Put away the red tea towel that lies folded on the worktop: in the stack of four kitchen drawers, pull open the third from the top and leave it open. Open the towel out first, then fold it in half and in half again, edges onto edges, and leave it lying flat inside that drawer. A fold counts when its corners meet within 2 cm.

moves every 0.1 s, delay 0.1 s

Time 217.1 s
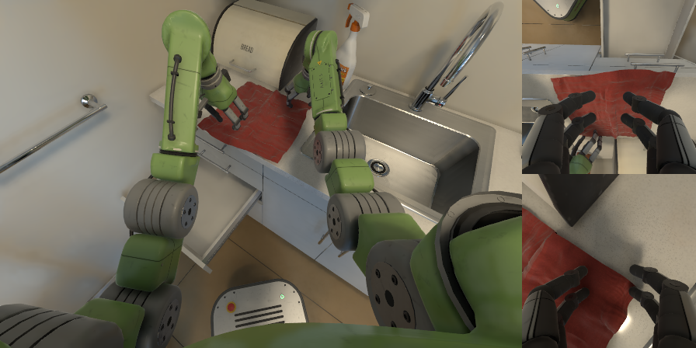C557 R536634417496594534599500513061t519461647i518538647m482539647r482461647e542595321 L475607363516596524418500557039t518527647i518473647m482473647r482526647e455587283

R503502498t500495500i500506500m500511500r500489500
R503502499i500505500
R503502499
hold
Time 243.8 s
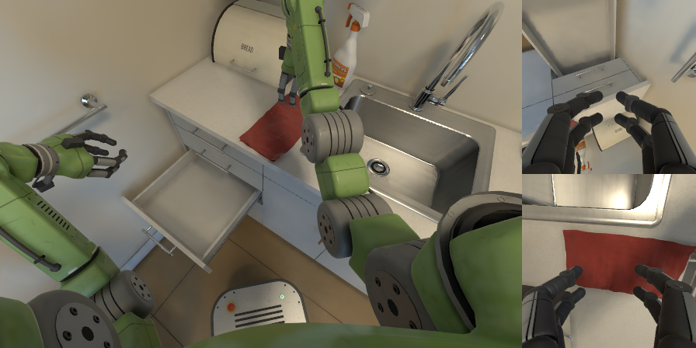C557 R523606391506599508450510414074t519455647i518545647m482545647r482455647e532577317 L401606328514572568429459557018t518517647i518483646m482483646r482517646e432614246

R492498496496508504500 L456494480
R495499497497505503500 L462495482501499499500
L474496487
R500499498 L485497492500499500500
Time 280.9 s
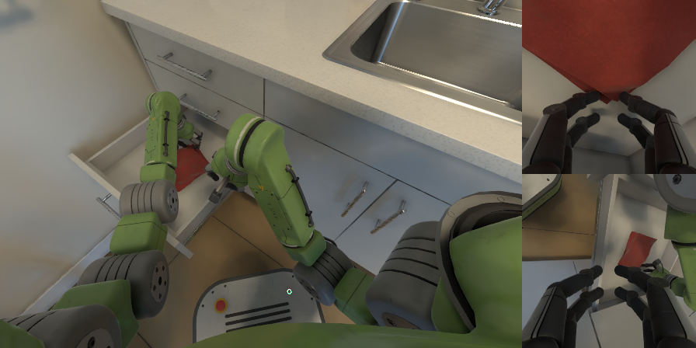C557 R475616320466588535418455534016t519484646i518516646m482516646r482484647e530620263 L426663390501595530401497513026t518521646i518479646m482479646r482521647e437607295

L502502500500506498500
L503502500500509499500t500496499i500508498m500507498r500492498
L504502500500511500500t500490497i500516495m500516495r500484495
L504502500500512500500t500482493i500526489m500526489r500474489
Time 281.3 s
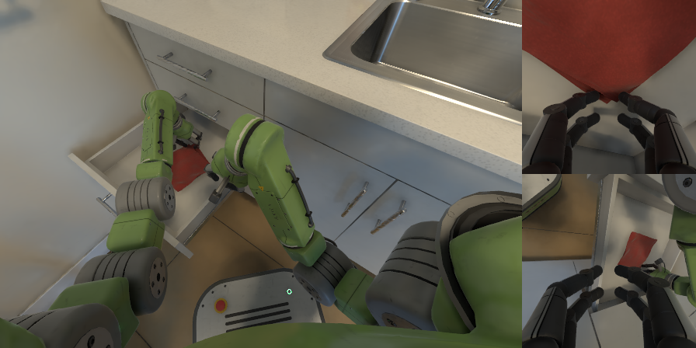C557 R475616319466588535418455534016t519484646i518516646m482516646r482484647e531620263 L427663390506596529402500520025t518520646i518479646m482480646r482520646e436605296

L504501500500512499500t500481492i500526487m500526487r500474487
L503500500500513499500t500490497i500513495m500512495r500487495
L503499500500513500500t500496500i500505499m500508498r500492498
L503499500500514500500t500499501i500501501m500504500r500496500
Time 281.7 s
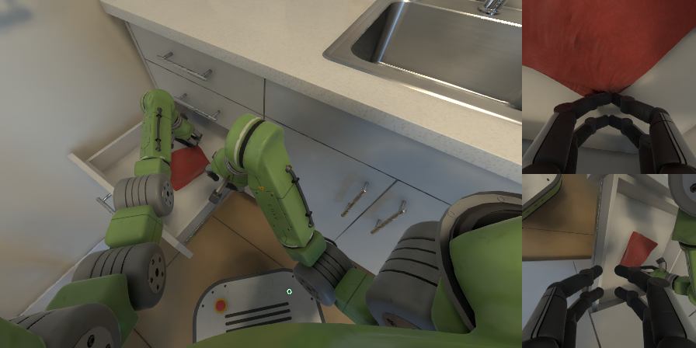C557 R475616319466588534418455534016t519484646i518516646m482516646r482484647e531620262 L428664390511596527407501537000t518508642i518497640m482495641r482505641e435604297

L503500500501513500500t500505502i500493503m500496502r500505502
L502500500501508500500t500508503i500488505m500490504r500510504
L501500500500503500500t500509503i500487504m500490503r500510503
Lt500509503i500488504
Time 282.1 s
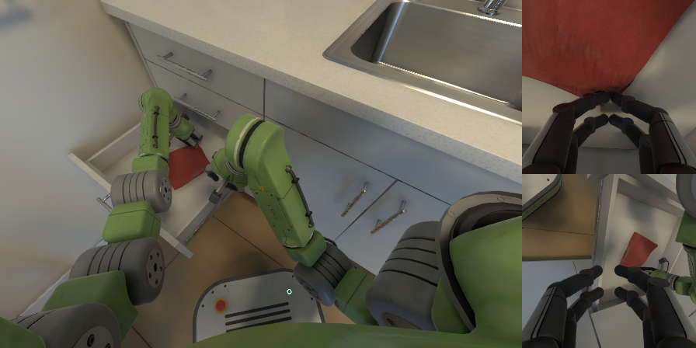C557 R475616319466588535418455534016t519484646i518516646m482516646r482484647e531620262 L429664390515596525414500552002t518510644i518492643m482491644r482509644e434603299

Lt500507503i500489504
Li500490504
L501502498
Li500491503
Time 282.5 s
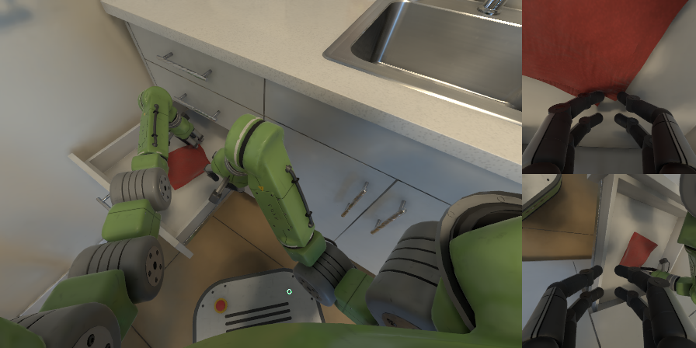C557 R475616319466588535418455534016t519484646i518516646m482516646r482484647e531620262 L429663391516596525415500552017t518519647i518486645m482484646r482516646e434602299

Lt500500499
L501502499t501499499
L501499499i500492502
L501495498t500498499i500492502
L500488498
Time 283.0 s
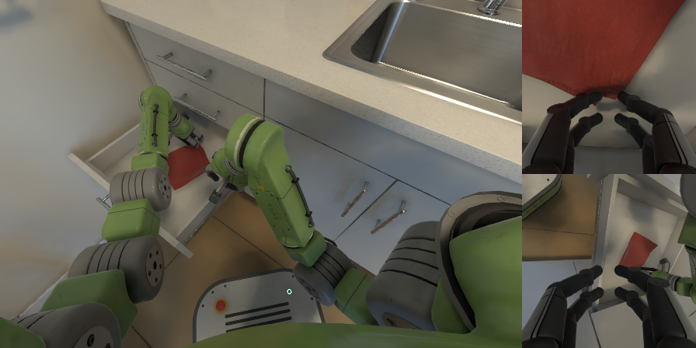C557 R475616319466588535418455534016t519484646i518516646m482516646r482484647e531620263 L429663391516596525415500552021t519519647i518483647m482483646r482517646e434602299

L500481498i500498501e499499498
L498477497t500499500i500505499e499499499
L496478494i500507498
L496482494
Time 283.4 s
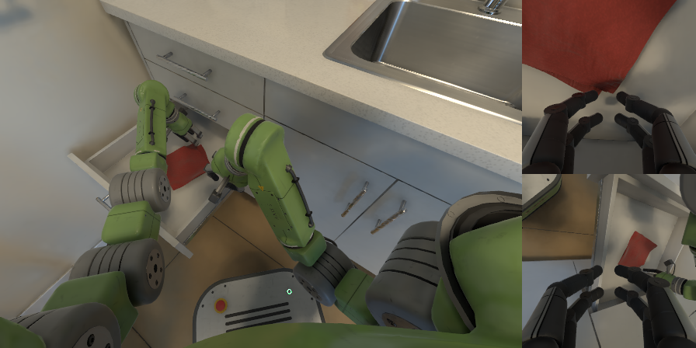C557 R475616319466588535418455534016t519484646i518516646m482516646r482484647e531620262 L429656390516596525415500552025t518517646i518477648m482483646r482517646e434602298

L497488495
L498494497
hold
hold
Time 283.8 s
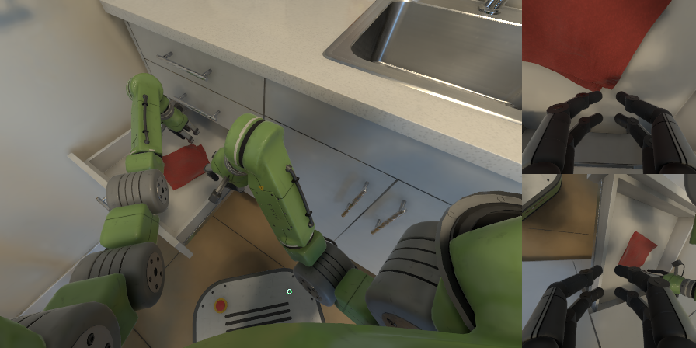C557 R475616319466588534418455534016t519484646i518516646m482516646r482484647e531620262 L428651388516596525415500552018t519517646i518483647m482483646r482517646e434601297

L501499499
Lt500499500
Lt500491501i500502502m500502502r500498502
Lt500474500i500502506m500504506r500496506
Lt500456492i500507508m500506507r500494507
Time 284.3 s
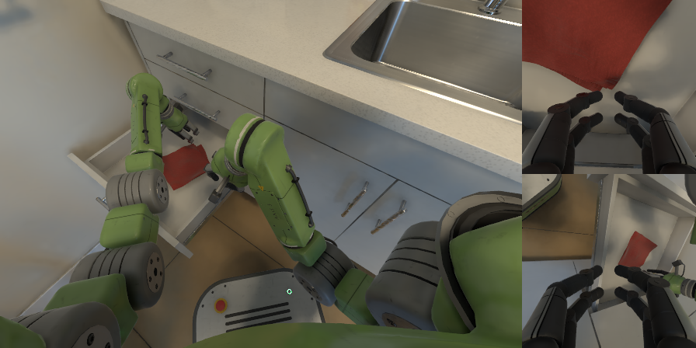C557 R475616319466588534418455534016t519484646i518516646m482516646r482484647e531620262 L428651388516596525415501552013t519512647i518483648m482484647r482516648e434601297

Lt500453484i500504507m500505507r500495507
Lt500466483i500507502m500506503r500494503
Lt500476485i500512499
Lt500488491i500514499m500505499
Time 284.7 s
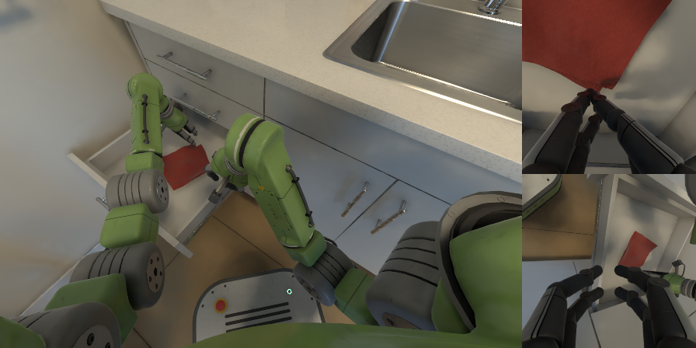C557 R475616319466588534418455534016t519484646i518516646m482516646r482484647e531620262 L428651388516596525415501552000t519479645i518470657m482488655r482512656e434601297

Lt498495495i500516497m500504497r500496497
Lt491502498i500528484m500506486r500494485
Lt486515501i500523466m500502468r500498467
Lt485519500i500516457m500496459r500501458
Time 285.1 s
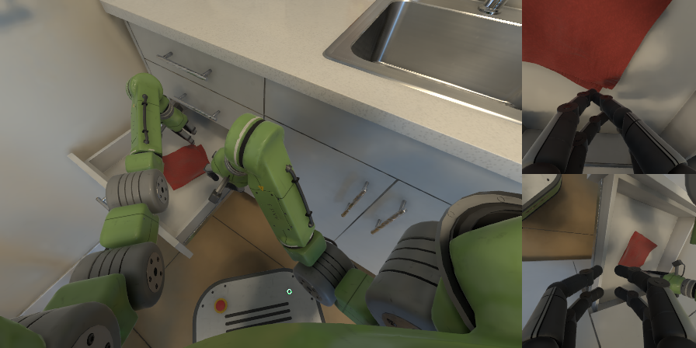C557 R475616319466588534418455534016t519484646i518516646m482516646r482484647e531620262 L428651388516596525415501552000t514483645i518476653m482494648r482506648e434601297

Lt491515501i500509461m500495466r500504466
Lt495509500i500498479m500498482r500505482
Li500495493m500498496
Lt499501500i500498497m500498498r500502498
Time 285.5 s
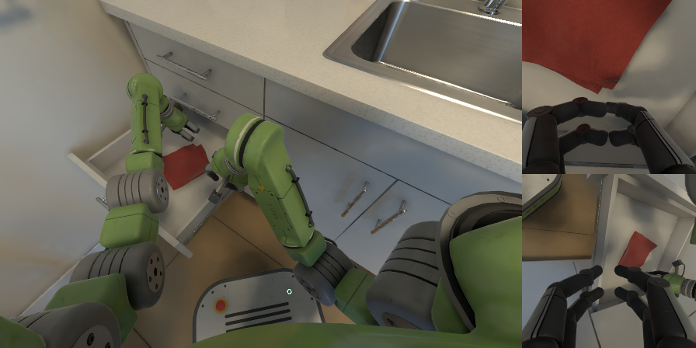C557 R475616319466588534418455534016t519484646i518516646m482516646r482484647e531620262 L428651388516596525415501552000t501501646i518489611m482491610r482510610e434601297

Lt499500500m500498498
L501500499501502501500
L502501499501504502500
L503502499502508503500t500502502
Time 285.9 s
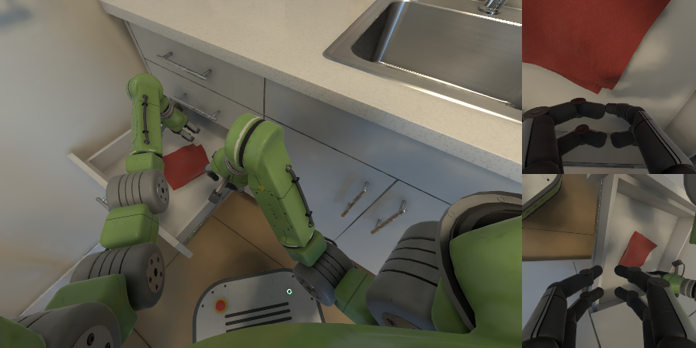C557 R475616319466588534418455534016t519484646i518516646m482516646r482484647e531620262 L428651388515596525415500553000t500501646i518488609m482489608r482511609e434601297

L504502500503511504500t500499501i500501499
L505504499503514506500
L507505499504516507500
L507506499504517508500
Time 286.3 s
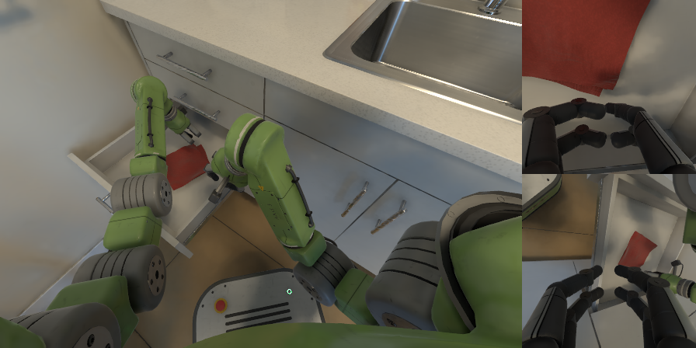C557 R475616319466588534418455534016t519484646i518516646m482516646r482484647e531620262 L429653388513596526426492567000t500501647i518489608m482489608r482511608e435603296

L507506499504518508500
L507505499504518507500
L507505499504517507500
L507505499504517507500
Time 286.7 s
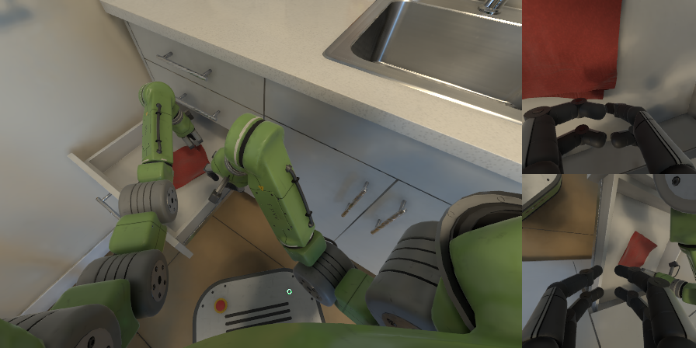C557 R475616319466588534418455534016t519484646i518516646m482516646r482484647e531620262 L432656388510595529446481582000t500500647i518489608m482489608r482511608e437607295

L507505499504517508500
L506506499504517507500
L505505499504515506500
L504506499503512505500
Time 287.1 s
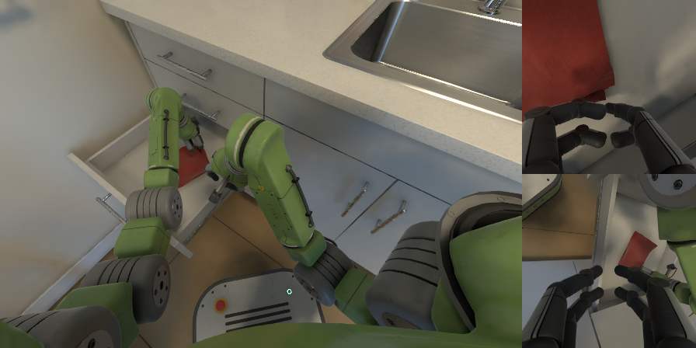C557 R475616319466588534418455534016t519484646i518516646m482516646r482484647e531620262 L434658388508595532470472591000t500500647i518489608m482489608r482511608e439611293

L503507499502509504500
L503509500502505502500
L501512499501502501500
L500512499
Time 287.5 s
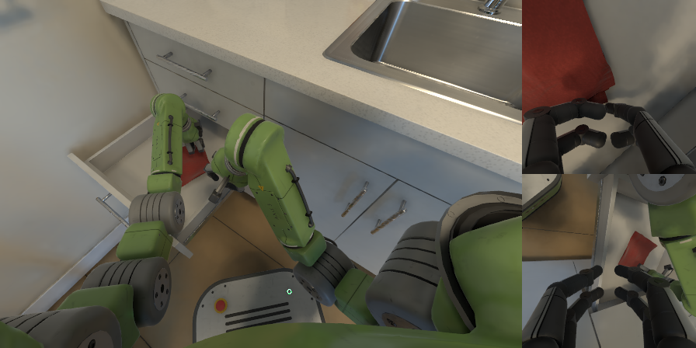C557 R475616319466588534418455534016t519484646i518516646m482516646r482484647e531620262 L436662388507594534481468593000t500500647i518489608m482489608r482511608e440614291

L500509499
L501505499
hold
hold
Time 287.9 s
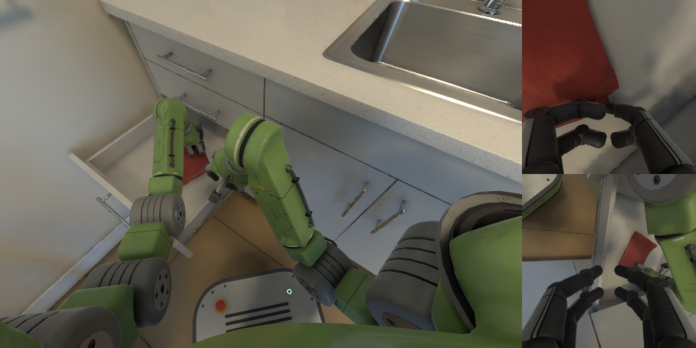C557 R475616319466588535418455534016t519484646i518516646m482516646r482484647e531620263 L435664388506594534481468593000t500500647i518489608m482489608r482511608e441615290

L498502500t501500500
L495502501
L493502502
L492502502
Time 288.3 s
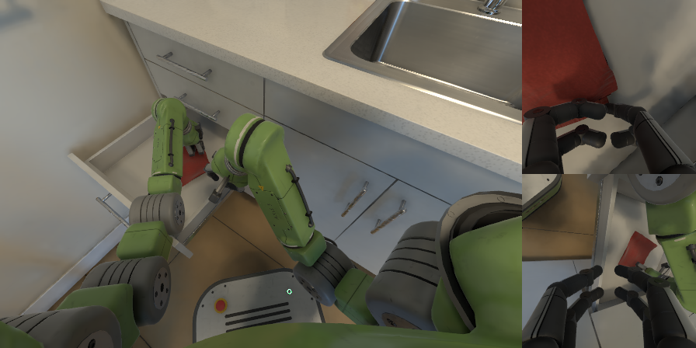C557 R475616319466588535418455534016t519484646i518516646m482516646r482484647e530620263 L434665388507594534481468593000t500499646i518489608m482489608r482511608e440614291

L492502501
L493502501
L495502500
Lt501502502
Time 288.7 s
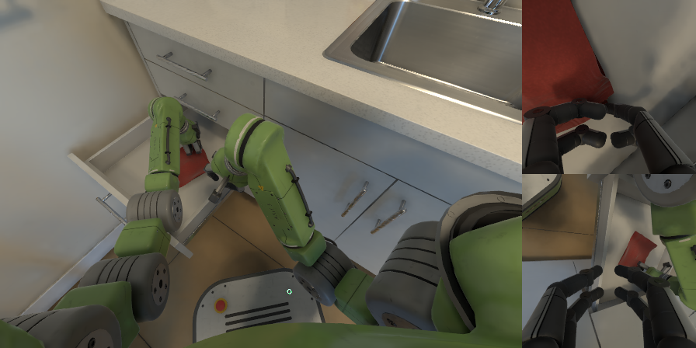C557 R475616319466588535418455534016t519484646i518516646m482516646r482484647e530620263 L432665389507594534481468593000t500499646i518489608m482489608r482511608e439613292

hold
hold
L497502499
L495502499
L493502499t502502502
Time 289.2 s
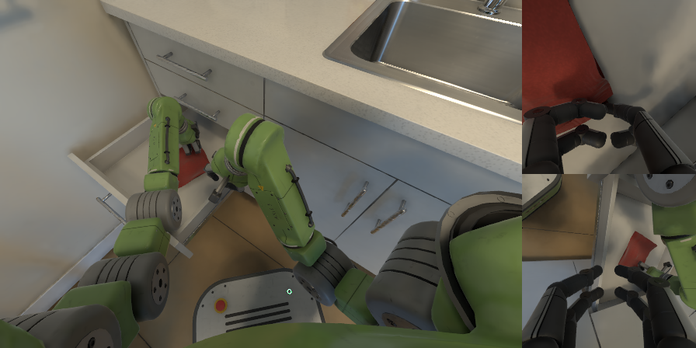C557 R475616319466588535418455534016t519484646i518516646m482516646r482484647e530620263 L431664390507594534481468593000t500499647i518489608m482489608r482511608e438613292

L493502499
L494502499
L494503498
hold
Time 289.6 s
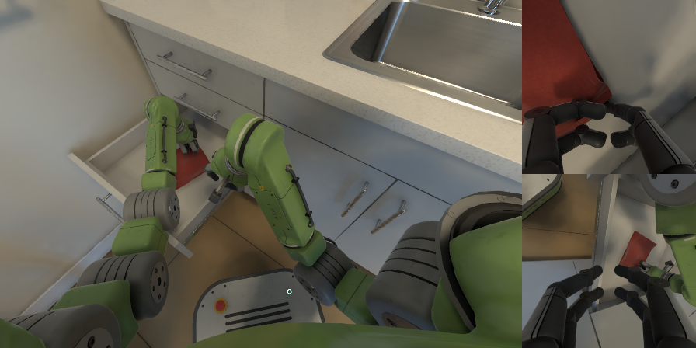C557 R475616319466588535418455534016t519484646i518516646m482516646r482484647e530620263 L429664390507594534481468593000t500500647i518489608m482489608r482511608e437613293

hold
Lt502501500
Lt502500500
L499502499
L499497498
L499492498
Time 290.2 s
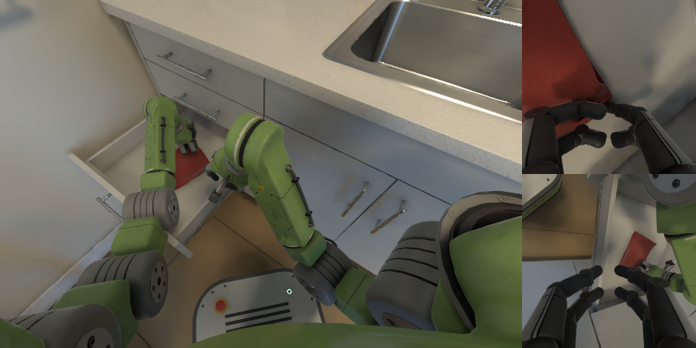C557 R475616319466588535418455534016t519484646i518516646m482516646r482484647e530620263 L428664390507594534481468593000t501501647i518489608m482489608r482511608e437613293

L499486500t500499500
L498482502t499499499
L493482507
L488484511
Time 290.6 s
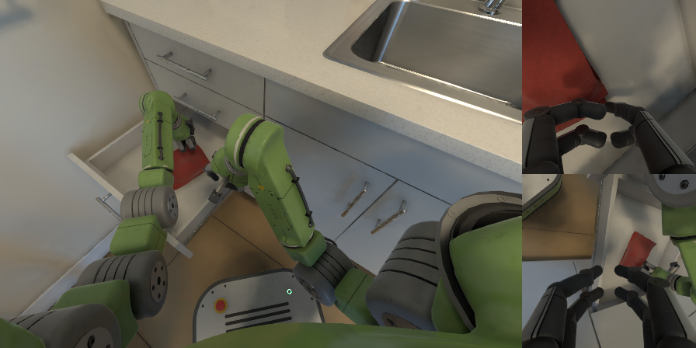C557 R475616319466588535418455534016t519484646i518516646m482516646r482484647e531620262 L427659390506594534481468593000t501500647i518489608m482489608r482511608e437611293

L487488512t499500500
L490491509
L495495505
hold
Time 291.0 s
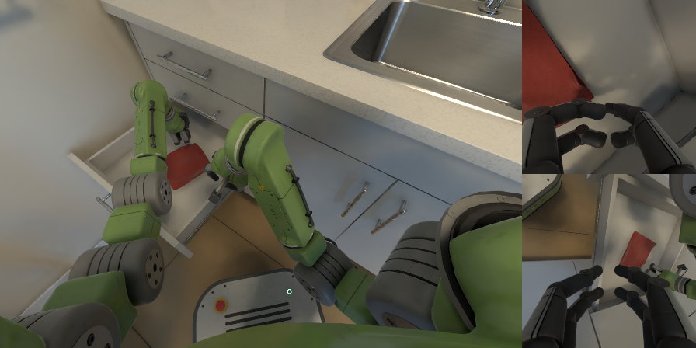C557 R475616319467588534418455534016t519484646i518516646m482516646r482484647e531620262 L422655394507594533481468593000t500500647i518489608m482489608r482511608e434605298

hold
hold
L504501497
L508503494
L513507490
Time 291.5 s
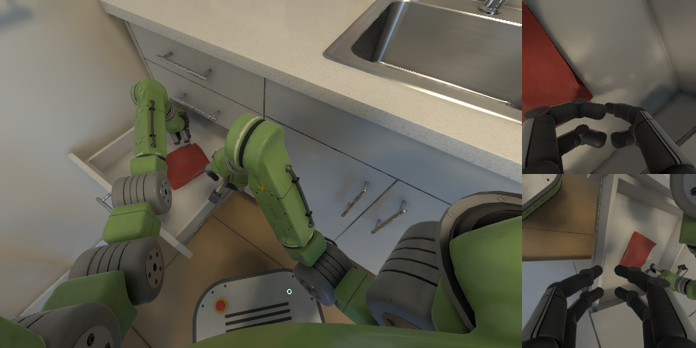C557 R475616319466588534418455534016t519484646i518516646m482516646r482484647e531620262 L423655394507594534481468593000t500500647i518489608m482489608r482511608e434605298

L517510488
L515511490
L510511493
L505511496
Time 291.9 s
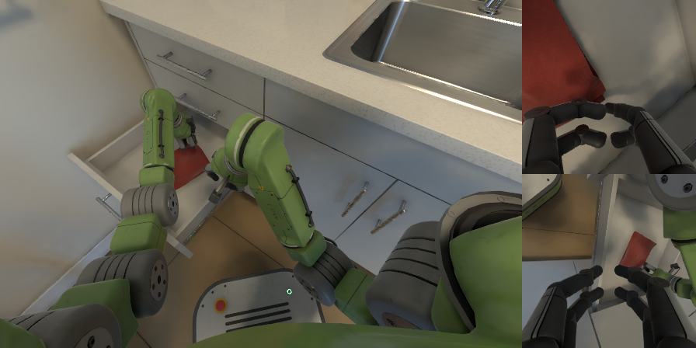C557 R475616319466588534418455534016t519484646i518516646m482516646r482484647e531620262 L429659390506594534481468593000t500500647i518489608m482489608r482511608e437610294

L502512498
L500511499
L500508500
L500505500
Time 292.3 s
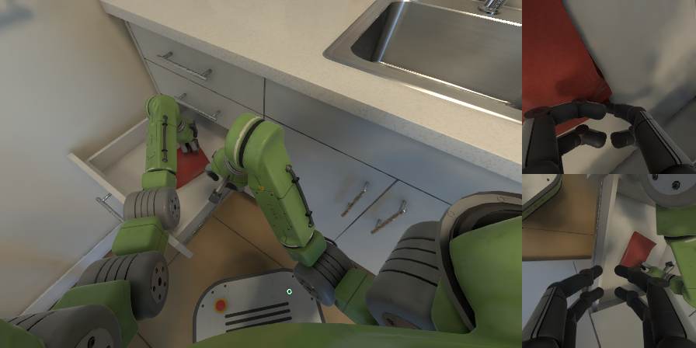C557 R475616319466588534418455534016t519484646i518516646m482516646r482484647e531620262 L429664390506594534481468593000t500500647i518489608m482489608r482511608e438612293

L501502499
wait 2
L498502499
L495502500
L493502500t501501501
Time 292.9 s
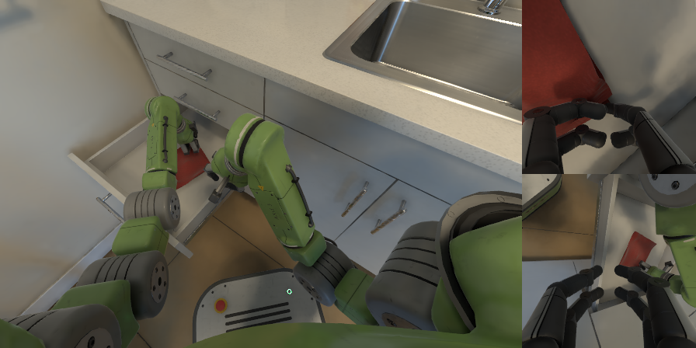C557 R475616319466588535418455534016t519484646i518516646m482516646r482484647e531620263 L429665390507594534481468593000t500499646i518489608m482489608r482511608e438612293

L492502500
L491502500
L492502500t501502501
L495502499
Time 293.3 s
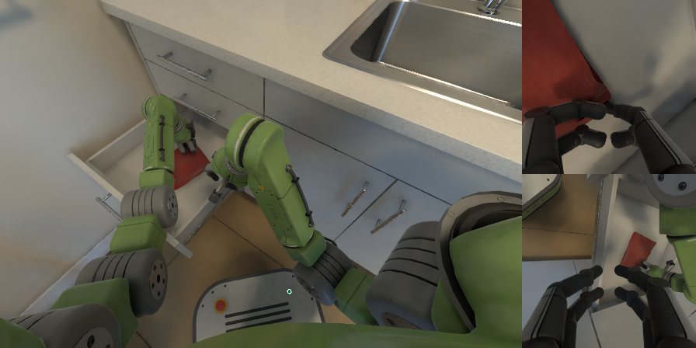C557 R475616319466588535418455534016t519484646i518516646m482516646r482484647e530620263 L426665391507594534481468593000t500499646i518489608m482489608r482511608e436611294

hold
hold
hold
L500497499
L500492499t502501501
